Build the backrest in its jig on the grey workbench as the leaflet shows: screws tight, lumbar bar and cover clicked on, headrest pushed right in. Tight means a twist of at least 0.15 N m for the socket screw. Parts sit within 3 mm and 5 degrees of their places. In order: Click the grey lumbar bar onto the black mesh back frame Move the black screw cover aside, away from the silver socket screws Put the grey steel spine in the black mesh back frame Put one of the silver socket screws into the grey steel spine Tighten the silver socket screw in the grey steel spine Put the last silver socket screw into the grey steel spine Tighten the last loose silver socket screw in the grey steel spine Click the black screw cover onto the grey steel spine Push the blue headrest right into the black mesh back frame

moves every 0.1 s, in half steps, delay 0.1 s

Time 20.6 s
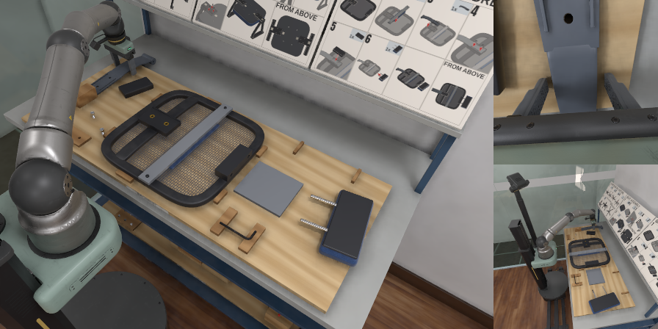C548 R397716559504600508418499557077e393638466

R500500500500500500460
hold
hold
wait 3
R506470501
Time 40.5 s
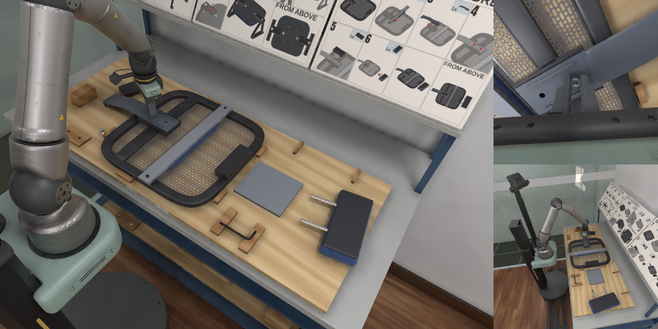C548 R435703483500600500458500591011e415581422

R500500500500616500500
R500500500500616500500
R500500500500616500500
R498500501500618500500
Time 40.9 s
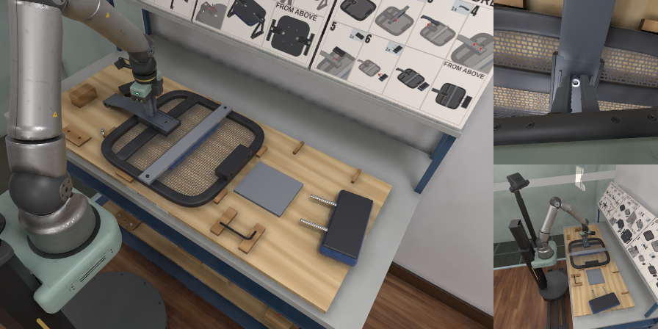C548 R435703483500600500544500590011e408581424

R498500501500616500500
R500500500500616500500e473506510
R500500500500618500500
R500500500500608500500
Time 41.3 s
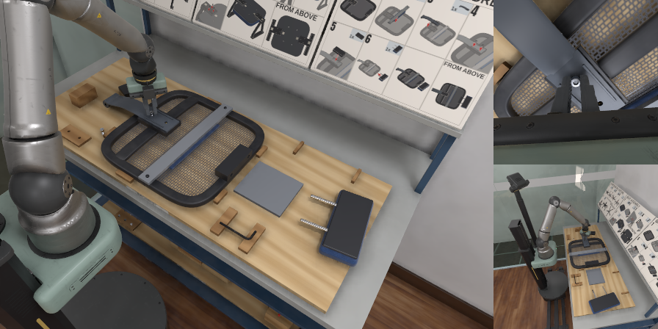C548 R435703483500600500598500522011e401582426

R500500500500566500500
R501500502500522500500
R501500502500504500500
hold
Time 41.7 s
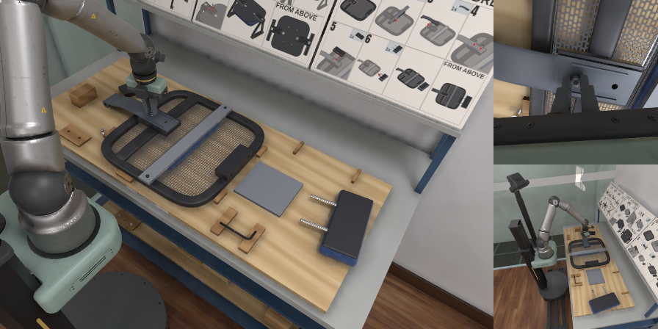C548 R435703483500600500596500471011e397583428

R501500502500492500514
R500500500500452500507
R500500500500408500500
R502500499500390500500
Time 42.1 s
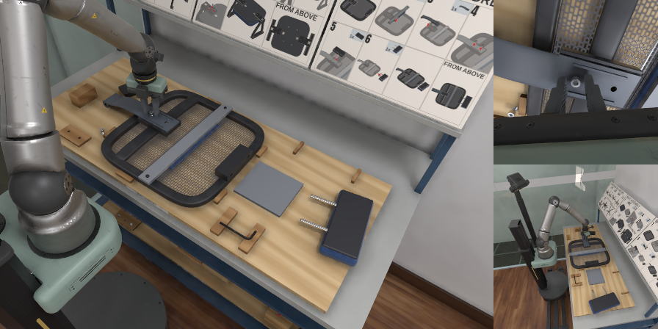C548 R435703483500600500599500485019e398583428

R500500500500388500500
R500500500501388502500
R500500500501388502500
R500500500500388500500
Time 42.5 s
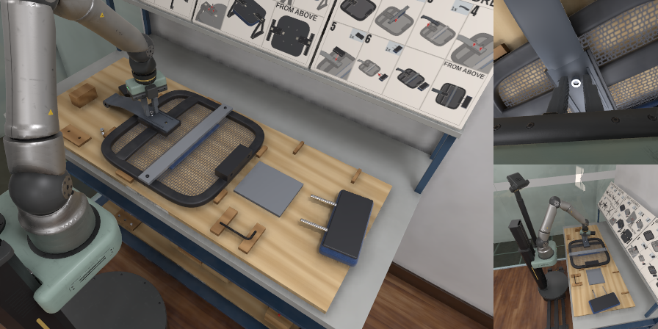C548 R435703483500600500569500572018e407581425

R500500500500388500500
R500500500500388500500
R500500500500388500500
R500500500500390500500
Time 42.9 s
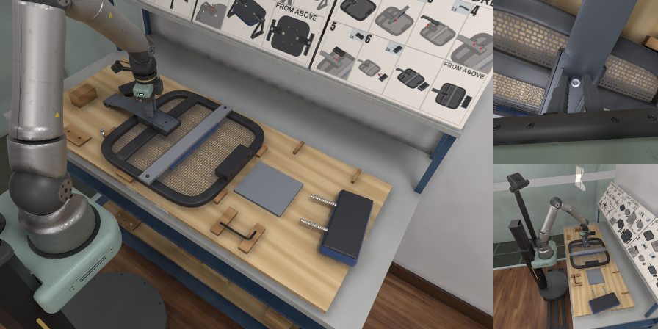C548 R435703483500600500502500600018e412581423

R500500500500390500500
R500500500498388501500
R500500500498388501500
R500500500500388500500
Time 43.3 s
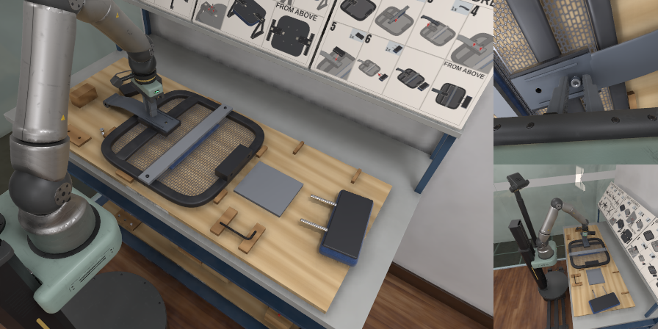C548 R435703483500600500419500559018e420581421

R500500500500388500500
R500500500500388500500
R500500500501388502500
R500500500500390500500
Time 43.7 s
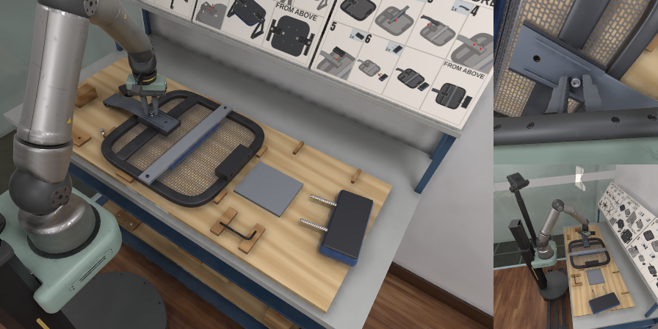C548 R435703483500600500403500477018e426582419

R500502500500390500500
R500500500500388500500
R502500499500388500500e542510487
R500500500500388500500
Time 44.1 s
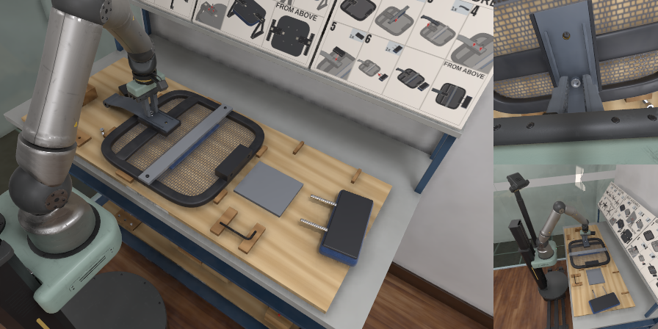C548 R435703483500600500444500417018e431583417

R500500500500388500500
R498500501500388500500
R500500500500388500500
R500500500500388500500
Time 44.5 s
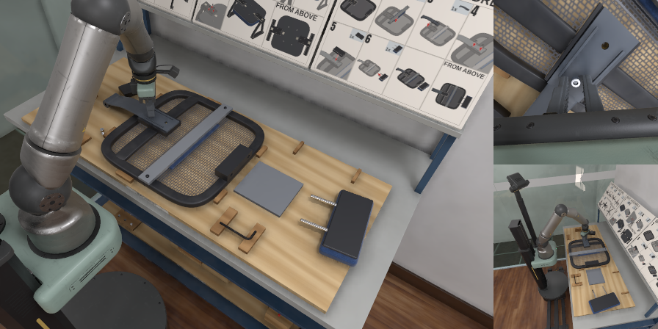C548 R435703483500600500526500403018e440585415

R499500498500390500500
R500502500500390500500
R502502499498394501500
R501500502498424501500
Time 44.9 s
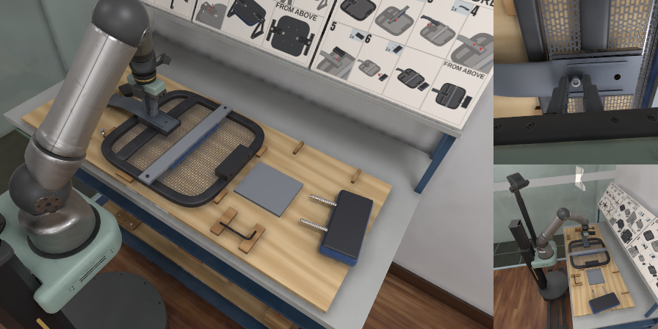C548 R435703483500600500594500465018e451591412

R501500502501460502481
R500500500501484502500
R501500497500496500500
hold
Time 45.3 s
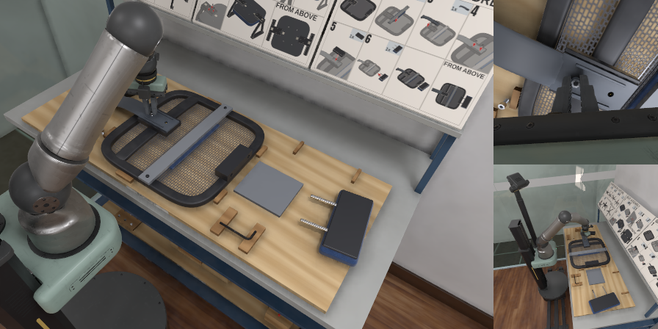C548 R435703483500600500600500493011e454592412

R499500498500508500500
R499500498500548500500
R501500497500592500500
R501500497498612501500
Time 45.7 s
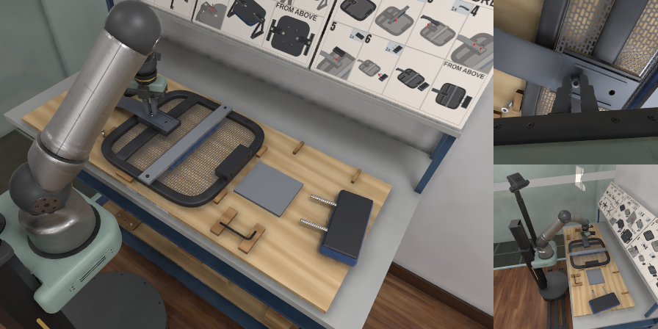C548 R435703483500600500595500470010e450590412

R499500498497616499500
R499500498499618498500
R499500498499616498500
R499500498500614500500
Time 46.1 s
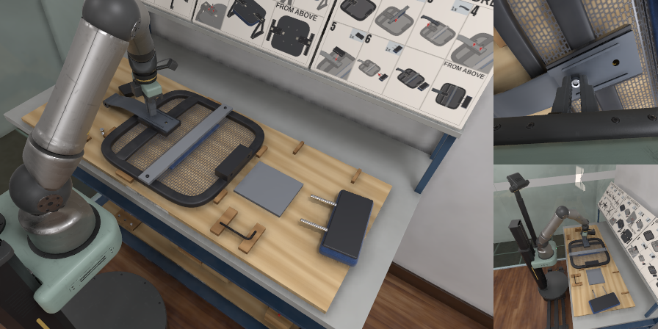C548 R435703483500600500548500412010e443586414

R499500498500614500500
R500500500498614501500
R498500501500614500500
R498500501500614500500
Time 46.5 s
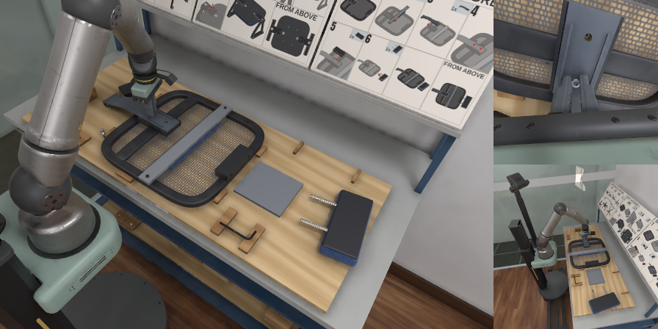C548 R435703483500600500464500407010e434583416

R498500501500614500500
R498500501500614500500
R498500501500614500500
R501500502500614500500
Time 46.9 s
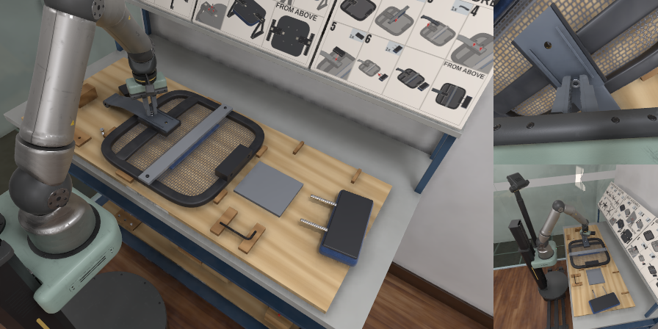C548 R435703483500600500405500468010e426582418

R501500502500614500500
R501500502500614500500
R501500502500614500500
R501500502500612500500
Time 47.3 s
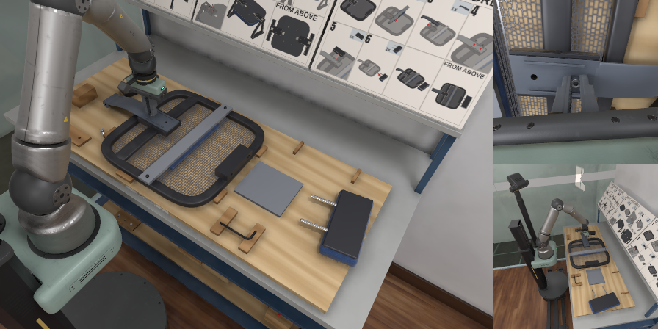C548 R435704483500600500415500552010e419581421

R501500502500612500500
R501500502500614500500
R503500501500614500500
R503500501500614500500
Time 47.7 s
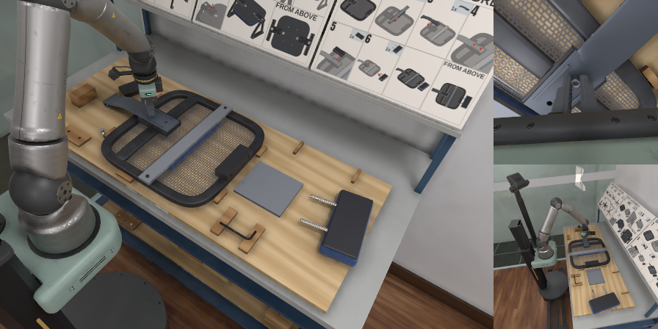C548 R435704483500600500495500600010e411581423

R502500499500614500500
R502500499499614498500
R502500499499606498500
R502500499500564500500
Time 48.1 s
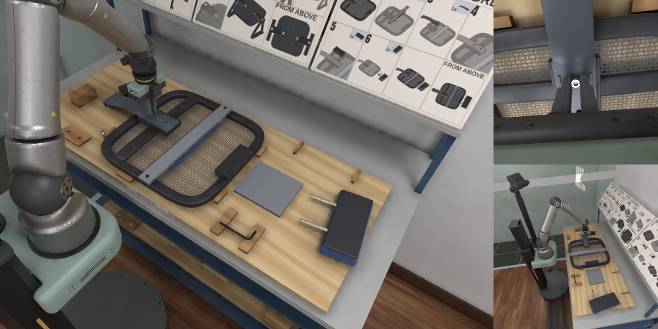C548 R435704483500600500565500576010e406582425

R502500499500522500500
hold
hold
R502500499499546498500
